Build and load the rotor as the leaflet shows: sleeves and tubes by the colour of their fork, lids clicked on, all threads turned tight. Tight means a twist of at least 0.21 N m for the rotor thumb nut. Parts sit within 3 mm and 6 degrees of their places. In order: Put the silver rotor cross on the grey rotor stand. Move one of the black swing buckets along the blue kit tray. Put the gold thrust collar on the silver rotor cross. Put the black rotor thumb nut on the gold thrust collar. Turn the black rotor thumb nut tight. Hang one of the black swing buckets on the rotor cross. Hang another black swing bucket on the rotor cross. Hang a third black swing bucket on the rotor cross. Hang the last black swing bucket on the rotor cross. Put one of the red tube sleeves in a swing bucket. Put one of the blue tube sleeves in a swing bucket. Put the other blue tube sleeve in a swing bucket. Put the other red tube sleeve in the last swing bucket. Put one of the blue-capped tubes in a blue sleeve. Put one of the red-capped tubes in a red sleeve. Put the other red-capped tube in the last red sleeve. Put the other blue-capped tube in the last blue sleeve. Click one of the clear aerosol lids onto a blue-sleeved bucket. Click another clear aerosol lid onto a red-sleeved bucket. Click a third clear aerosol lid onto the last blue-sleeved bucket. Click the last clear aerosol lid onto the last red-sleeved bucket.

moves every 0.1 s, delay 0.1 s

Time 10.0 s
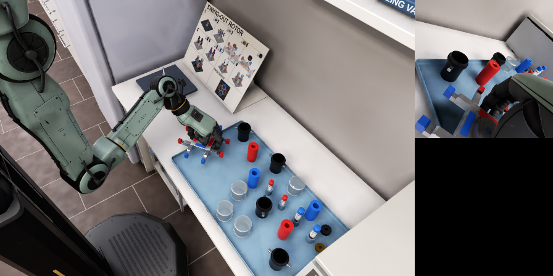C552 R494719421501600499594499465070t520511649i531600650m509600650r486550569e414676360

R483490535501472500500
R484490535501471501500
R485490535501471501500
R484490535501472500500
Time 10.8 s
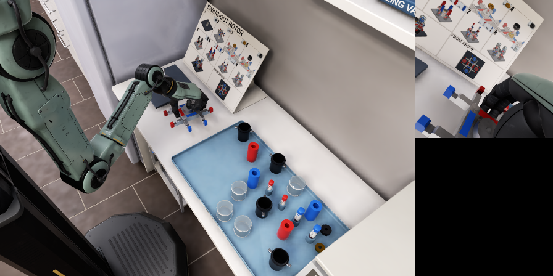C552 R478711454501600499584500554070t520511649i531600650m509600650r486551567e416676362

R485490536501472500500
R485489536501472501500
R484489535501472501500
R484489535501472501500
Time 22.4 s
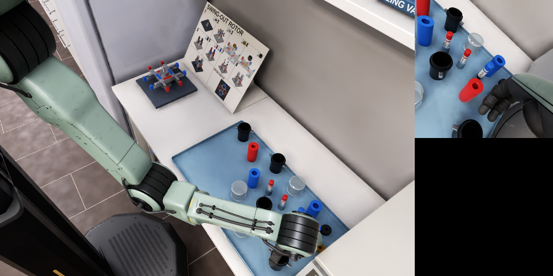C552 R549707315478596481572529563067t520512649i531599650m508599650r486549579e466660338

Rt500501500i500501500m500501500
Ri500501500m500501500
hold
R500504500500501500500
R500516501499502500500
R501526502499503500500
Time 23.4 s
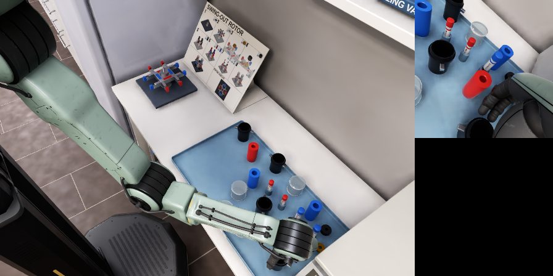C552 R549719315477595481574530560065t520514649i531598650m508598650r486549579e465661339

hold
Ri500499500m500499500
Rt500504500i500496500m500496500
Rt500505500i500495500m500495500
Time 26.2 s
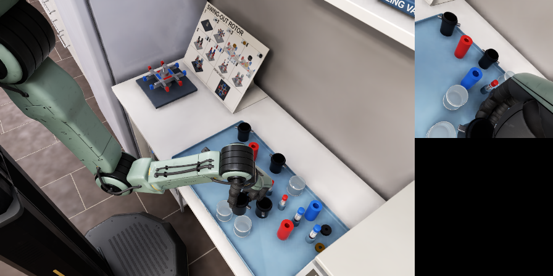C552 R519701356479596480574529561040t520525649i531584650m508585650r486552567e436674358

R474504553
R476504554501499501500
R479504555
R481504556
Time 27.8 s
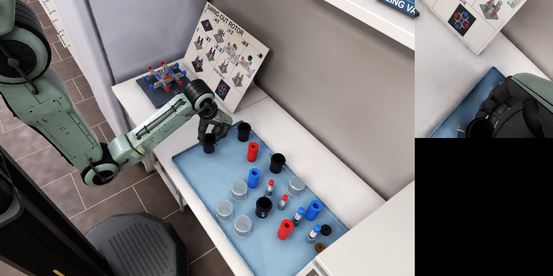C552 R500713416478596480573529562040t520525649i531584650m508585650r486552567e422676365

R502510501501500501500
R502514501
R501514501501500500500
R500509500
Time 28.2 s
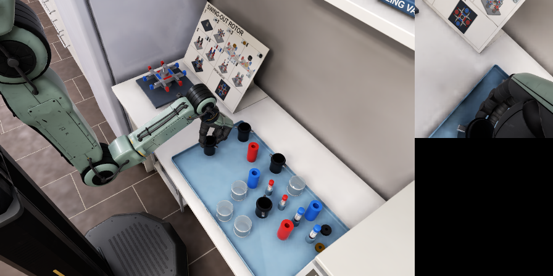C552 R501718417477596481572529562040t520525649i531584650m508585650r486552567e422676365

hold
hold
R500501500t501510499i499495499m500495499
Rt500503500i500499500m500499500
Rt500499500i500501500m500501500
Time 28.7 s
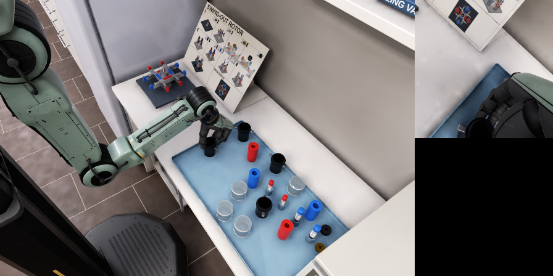C552 R501719417477596482573529562043t520523649i531585650m508585650r486552567e422676365

hold
Ri500501500m500501500
R500500500t500499500i500501500m500501500
Rt500497500i500504500m500504500
Rt500493500i500509500m500509500r500498504
Rt500492500i500510500m500510500r500497507
Rt500495500m500506500r500497508
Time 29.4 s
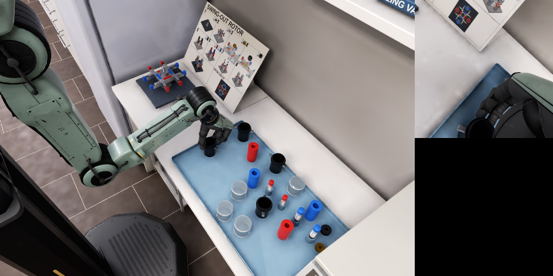C552 R501719417477596482572529562055t519518649i531592651m508592650r486550569e422676365

Rt500499500r500499507
Rt500501500r500500505
Rr500500503
Rr500500502
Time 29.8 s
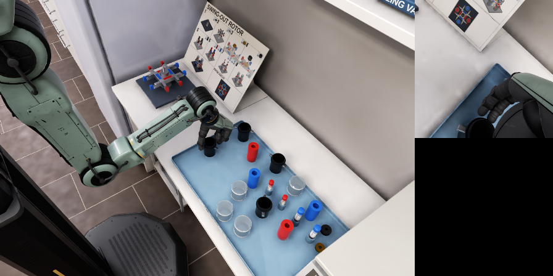C552 R501719417477596482572529562062t519515649i531596650m508596650r486548578e422676365

hold
hold
R501499501
hold
R501497501
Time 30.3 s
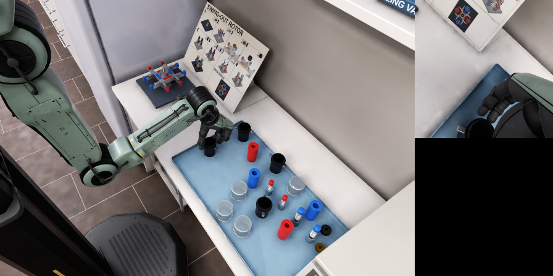C552 R501719417478596482573529562061t519516649i531596650m508596650r486548579e422676365

R501490500
R500483500
R500482500
R500484500
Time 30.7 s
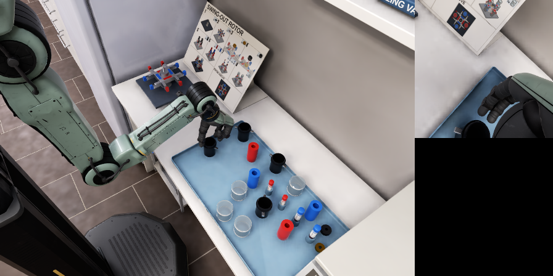C552 R501713417478596482573529562061t519516649i531596650m508596650r486548579e423676366

R500491500
hold
hold
Rt501500500i500501499
Rt522511501i501515499m500507501r500500502
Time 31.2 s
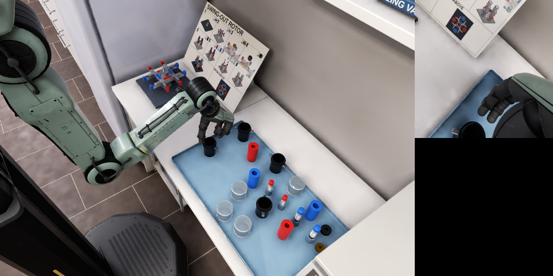C552 R501711417478596482573529562061t519516649i531596650m508596650r486548579e424676366

Rt553537491i502536494m500527502r500501522
Rt562563471i503558478m499557494r496535558
Rt538579451i502553471m497570476r492598551
Rt497573449i501530479m497554471r492618510
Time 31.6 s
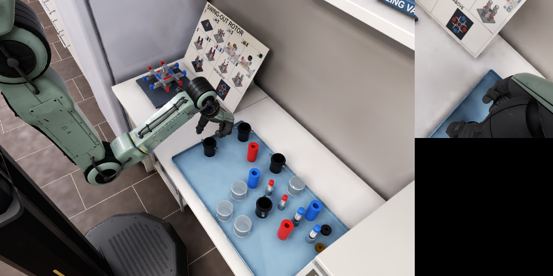C552 R501711417477596482573529562062t574551640i533636643m508629652r486552611e424676366

Rt480546467i500511490r496580480
Rt492513489i500506493m500504496
Rt500497504i501499501m500488510r500501498
Rt496488515i502485514m500430527r502461520
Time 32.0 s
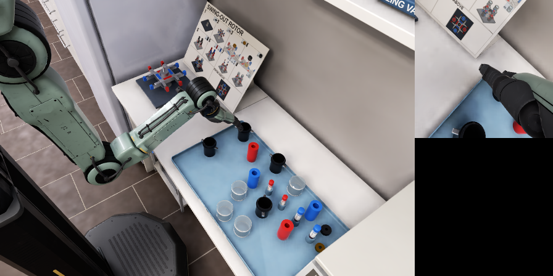C552 R501711417477596482573529562033t575622589i534668620m506681625r478668623e424676366

Rt482483520i503476520m501381495r506401509
Rt470479517i502474518m500385447r508387457
Rt473486509m497445429r506429428
Rt483492503i500489505m500491458r503479449
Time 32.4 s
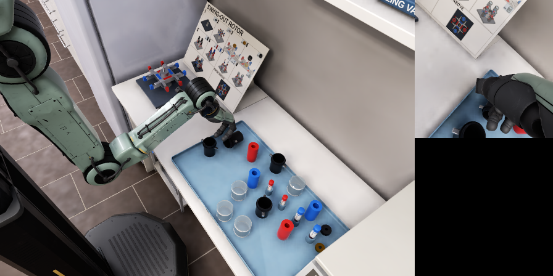C552 R501711417478596482573529563000t552600612i537641641m505550603r486550608e424676366

Rt495497501i500493503m501500488r501499484
Rt499497500m500500496r500501494
hold
R502499497r500501496
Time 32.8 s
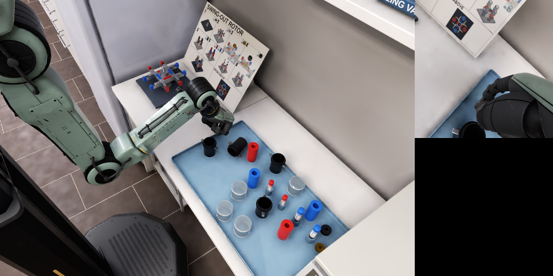C552 R501711417478596482573529562000t542594613i537632645m507548578r487545573e424676366

R508493487501503498500
R516489475502506496500
R523490462503508494500
R528493453504509493500
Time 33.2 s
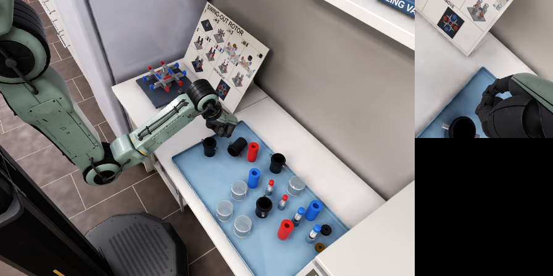C552 R507707410480597485577524559000t542593613i537632645m507549577r487545571e423676365

R531496450504510492500
R532497451503510492500
R531498451502510492500
R531498450502511491500
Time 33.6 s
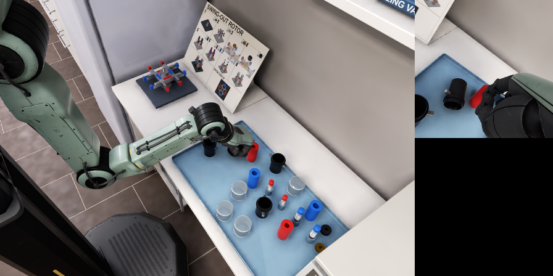C552 R519706391488599493586513549000t542593613i537632645m507549577r487545571e423676363

R531498451502511491500
R531498451501510491500
R531498451501510490500
R531498451501511491500
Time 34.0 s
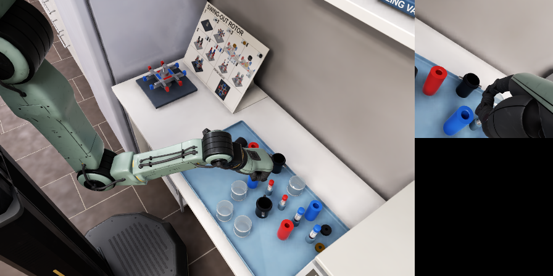C552 R535705366502600499594499533000t542593613i537632645m507549577r487545571e426676360

R531498451500511491500
R531499451500511490500
R531500452500511490500
R531503453499511491500
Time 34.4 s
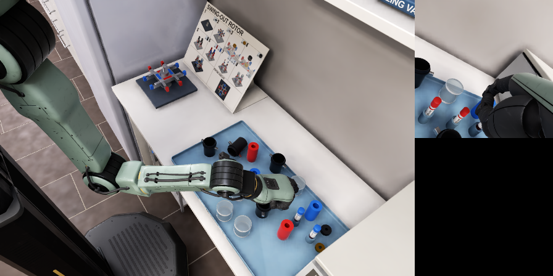C552 R549704344515599499597485516000t542593613i537632645m507549577r487545571e433675356

R530510453498511491500
R527519457498510491500
R520530470499507493500
R513538483499504496500
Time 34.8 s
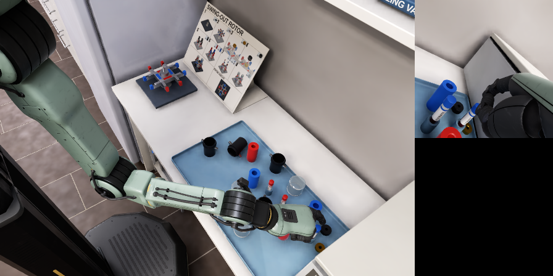C552 R562710325527596495596473502000t542593613i537632645m507549577r487545571e439673352

R506536493
R501527499499501499500
R500514501
R500504502
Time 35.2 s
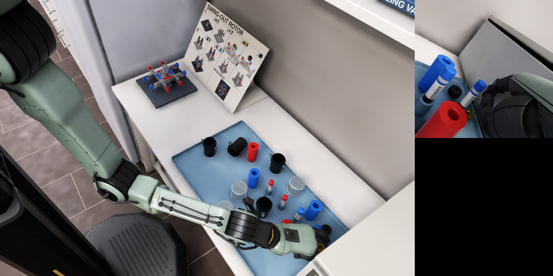C552 R565724321529596494596471499000t542593613i537632645m507549577r487545571e439673352

hold
hold
hold
R500502500
R500509500
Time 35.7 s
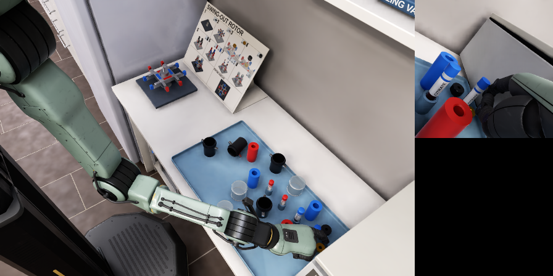C552 R565724322529596494596471499000t542593613i537632645m507549577r487545571e439673352

R500517500
R500521500
R500522500
R500518500
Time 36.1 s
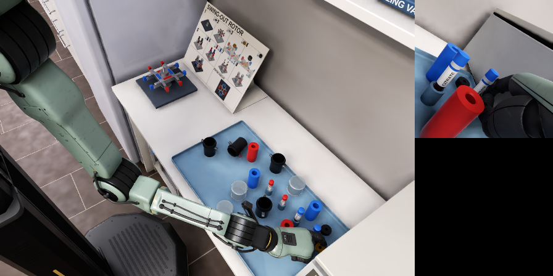C552 R565732322529596494596471499000t542593613i537632645m507549577r487545571e440673352

R499513500
R496506499
R493502497
R490501496i499497501
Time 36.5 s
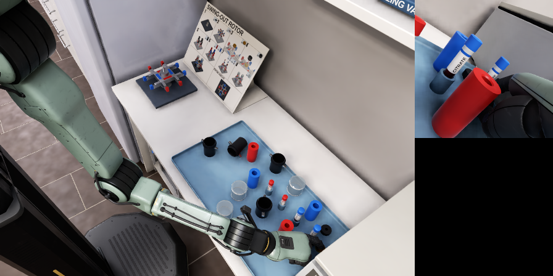C552 R564737321529595494596471499000t542593613i538634644m507549577r487545571e440673352

R488501496500500500500i499497502
R486501496i499496502
R486501496
R486501496
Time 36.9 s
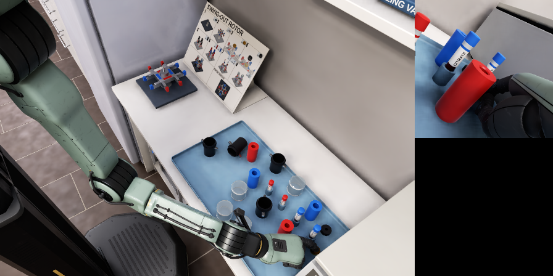C552 R559737319530595494595470499000t542593613i537633645m507549577r487545571e435674353

R485502497i500496501
R485502497
R485502498
R485501498i500496502
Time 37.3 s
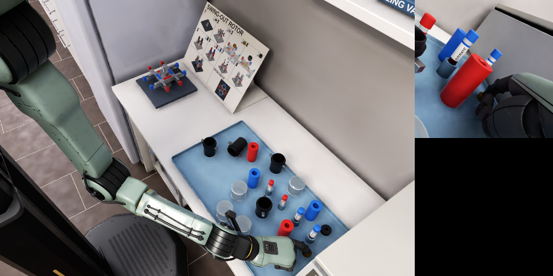C552 R552737318530595494595470499000t542593613i537633645m507549577r487545571e430675354

R485501498
R486501499
R486502499i499495502
R485502500
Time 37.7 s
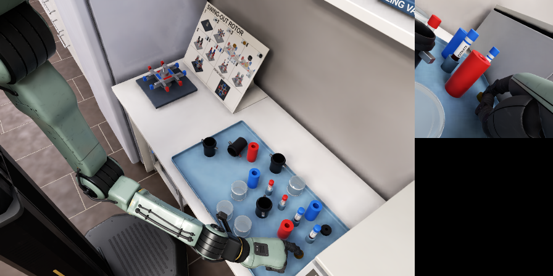C552 R546736317530595494595470499000t542593613i537632645m507549577r487545571e425676356

R485502500
R485502500i500496501
R485502500
R485502501
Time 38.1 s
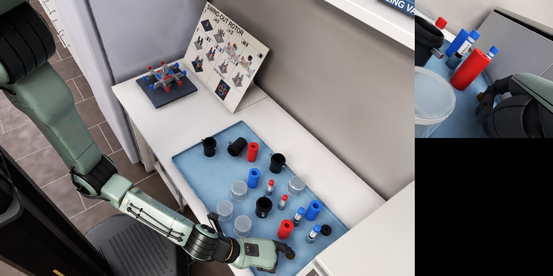C552 R540736317530595494595469499000t542593613i537632645m507549577r487545571e420676359

R485502501
R486502501
R489502501
R494502501
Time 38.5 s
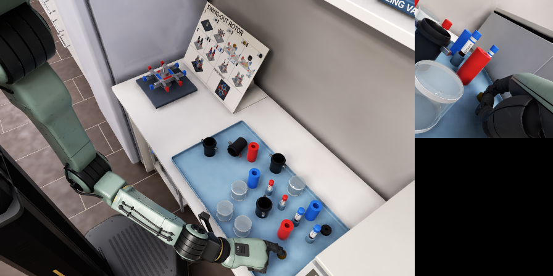C552 R534736317530595494595469499000t542593613i537632645m507549577r487545571e416676361

R498500500
R499489500
R500476500
R500467500i500501500
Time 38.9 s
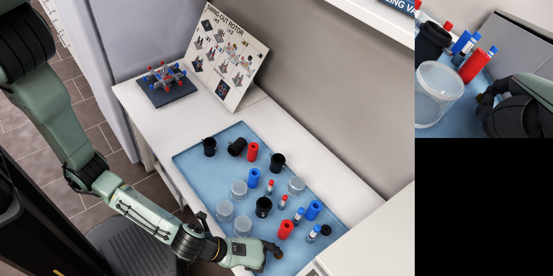C552 R533733317530595494595470499000t542593613i537628646m507549577r487545571e415676362

R500465500i500503499
R500470500
R501476500i500502499
R501487500
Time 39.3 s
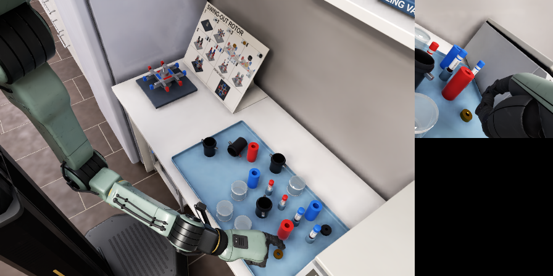C552 R533719317530595494596470499000t542593613i537631645m507549577r487545571e414676362

R500496500
hold
hold
hold
Rt499492509i497499501m500500501
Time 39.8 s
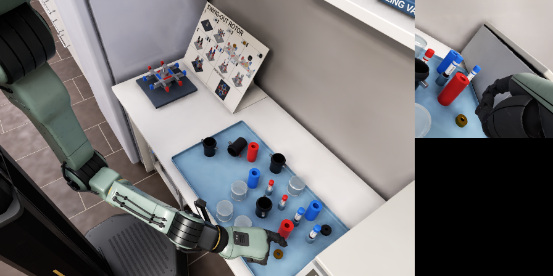C552 R533717317529595494596471499000t542593613i537632645m507549577r487545571e414676362

Rt496468527i492497502m501501504r500501502
Rt489428537i489495503m501501507r500502505
Rt484413524i490494502m501503510r500502507
Rt483432506i491496501m500503508r500502507
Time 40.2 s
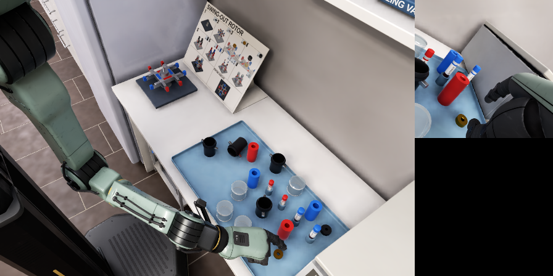C552 R533717317529595494596471499028t535542649i527628647m508549583r487546574e414676362

Rt488462496
Rt494484496
hold
hold
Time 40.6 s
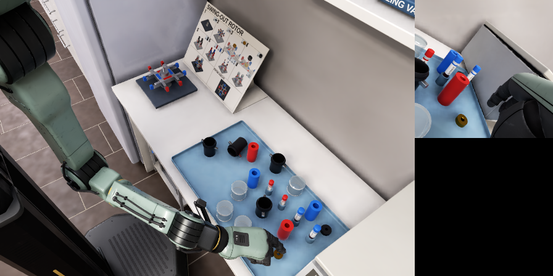C552 R533717317529595494596471499081t520488648i520626648m508552589r487548580e414676362

hold
hold
R513504502501505505500t500508501i500490502
R526509505503510510500t500511501i500486502
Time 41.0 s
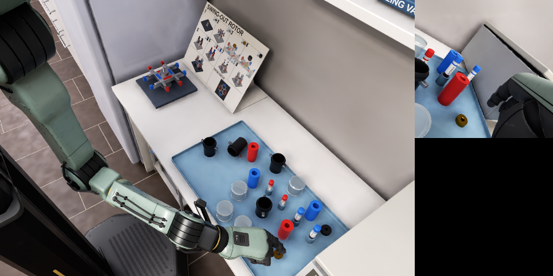C552 R535718318526596494596473496079t520489648i520622649m508552589r487548580e416676361

R534511506504513512500t500513501i500486501
R536511505505515513500t500511500i500489500
R531509504504513511500t500511500i500490500
R522506503503510508500t500509499i500490494
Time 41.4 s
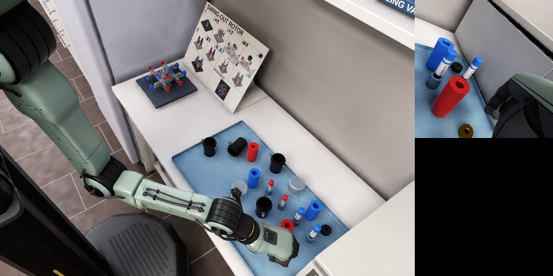C552 R549723320507600497597493475054t520505649i520605650m508552589r487548580e434675355

R511503502502505504500t500509493i500490488
Rt501511486i501491484
Rt501509484i502491487
R499499500500500499500t502506487i502496493
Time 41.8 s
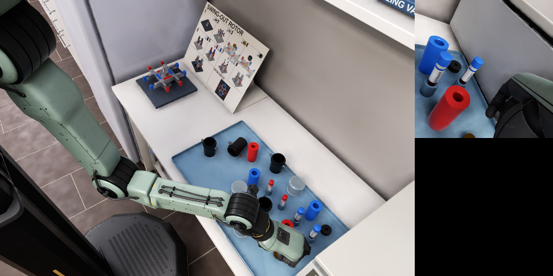C552 R551724321503600498596497471032t521520635i521590633m508552589r487548580e438674354

R500502500t501506494i501496498
R499514500i501497500
R498525500501500499500t500503499i500497500
R498528500
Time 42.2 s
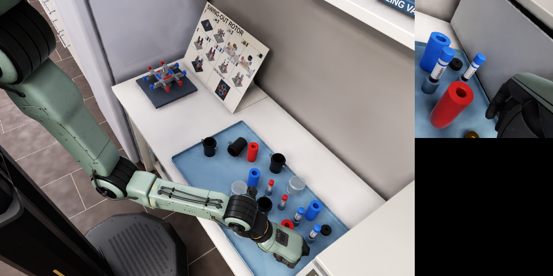C552 R551728321503600499596496471025t522525629i523586631m508552589r487548580e438674354

R500523500t501502500
R500513500t500501500i500498499
R500504500t500504499i501496498m500500498r500501497
Rt500501500i500501500m500500501r499500500
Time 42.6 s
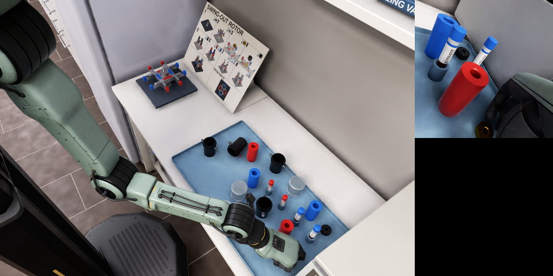C552 R551736321504600500595496471021t522528628i523583630m508552589r487548579e437674354

Ri500502501m500500501r500500501
Rt500500501i500499501
Rt500504500i500495500
hold
Rt500504500i501495500
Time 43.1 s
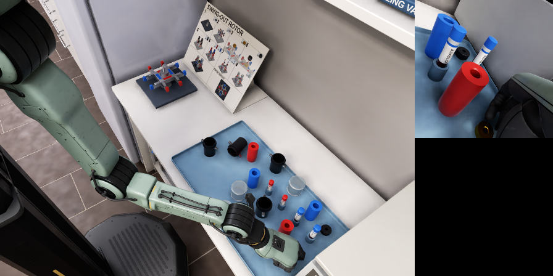C552 R551736321504600499595496471017t522530629i523581630m508552590r487548580e437674354

Ri501495500
Rt500502500i501495500
Rt500501500i499500500
Rt500503498i500496498m500500499r500500498
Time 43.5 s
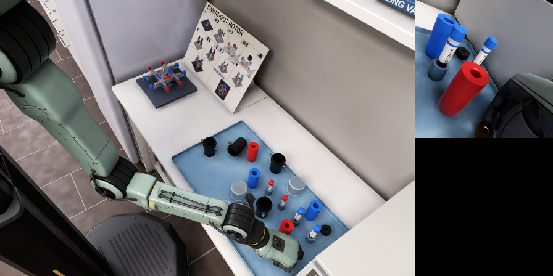C552 R551736321504600499595496471012t522533629i524577631m508552590r487548580e437674354

Rt501508496i502491495m500500496r500500496
Rt501512495i502486494
Rm500500496r500500496
Rt501513495i503486494m500500496r500500497
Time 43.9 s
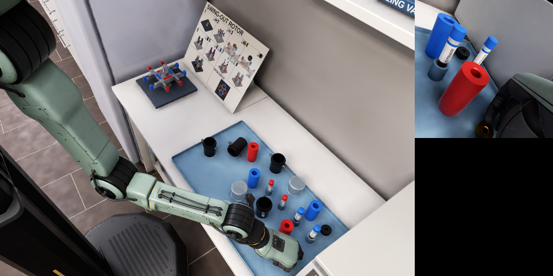C552 R551736321504600499595496471010t523535628i524576630m508552586r487548576e437674354

Ri503485494m500500496r500500497
Rt501513495i503485493m500500496r500500497
R500499500m501500496r500501497
R500491500m501500496r500501497
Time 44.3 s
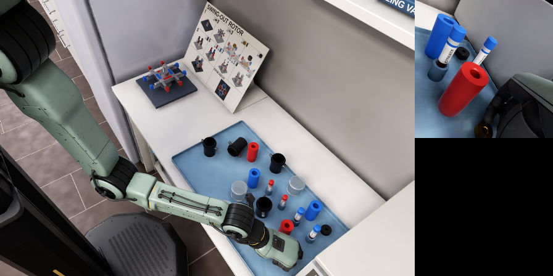C552 R551736321504600499595496471010t523535629i524575631m508552581r487549572e437674354

R500479500
R499468502500499500500m500501498r500501498
R497461506500498500500
R490460519500495501500m500501498r499501498
